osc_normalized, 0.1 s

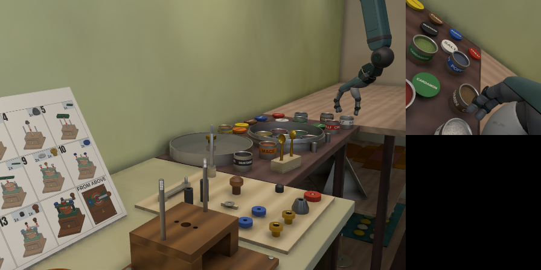R 387 -146 930, 0 0 -100, 90 -44 0, 60, tips 15 10 125, 24 84 125, 6 84 125. Base. Camera 160 1484 1250, 45 -86 -26, -89 -46 -1

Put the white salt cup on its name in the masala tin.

[-0.005, 0.004, -0.039, 0.000, 0.000, 0.000, -0.26, 0.000, 0.000, 0.000, 0.000, 0.000, 0.000, 0.000, 0.000, 0.000, 0.000, 0.000, 0.000]
